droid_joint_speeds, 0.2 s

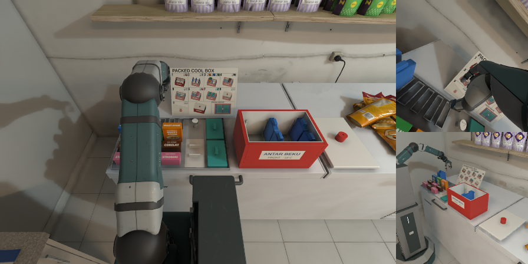R joints 87 50 67 26 5, 122 -729 250, 5 0 -100, -1 -100 0, 35, tips 15 12 124, 16 81 125, 7 43 74. Torso joints 755. Base. Head -90 48. Camera -59 94 865, 0 -67 -74, -100 0 0

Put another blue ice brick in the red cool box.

[0.01, 0.00, 0.00, 0.00, 0.00, 0.63, 0.000, 0.000, 0.000, 0.000, 0.000, 0.000, 0.000, 0.000, 0.000, 0.000, 0.243, 0.000, -0.01, 0.00, 0.00]
